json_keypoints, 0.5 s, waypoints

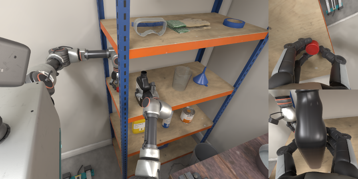R 566 369 108, 3 97 -23, 100 -3 0, 49, tips 0 -35 144, 23 32 146, 0 32 146, -23 32 146. L 456 523 20, 0 0 -100, -88 48 0, 33, tips 0 24 144, 23 -12 146, 0 -27 146, -23 -4 146. Camera 252 -255 680, 29 71 -64, 94 -35 4
{"right": {"points": [562.7, 252.1, 135.5, 531.4, 369.8, 107.9, 600.4, 367.9, 108.0], "thumb": [0.0, -34.9, 144.1], "index": [23.0, 31.8, 146.3], "middle": [0.0, 31.8, 146.3], "ring": [-23.0, 31.6, 146.1]}, "left": {"points": [456.3, 523.3, 139.7, 433.0, 535.6, 19.7, 479.2, 510.2, 19.7], "thumb": [0.0, 23.6, 143.5], "index": [23.0, -12.2, 145.7], "middle": [0.0, -26.8, 146.0], "ring": [-23.0, -3.8, 146.1]}}

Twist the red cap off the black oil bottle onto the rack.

{"right": {"points": [562.3, 251.6, 136.7, 538.2, 369.2, 109.2, 592.8, 367.7, 109.2], "thumb": [0.0, 1.4, 130.5], "index": [23.0, 10.4, 140.2], "middle": [0.0, 10.5, 140.2], "ring": [-23.0, 9.2, 139.9]}, "left": {"points": [455.1, 522.3, 138.0, 438.8, 531.8, 18.1, 471.6, 513.3, 18.0], "thumb": [0.0, 0.9, 134.9], "index": [23.0, 1.8, 139.7], "middle": [0.0, -6.2, 139.0], "ring": [-23.0, -1.0, 145.6]}}
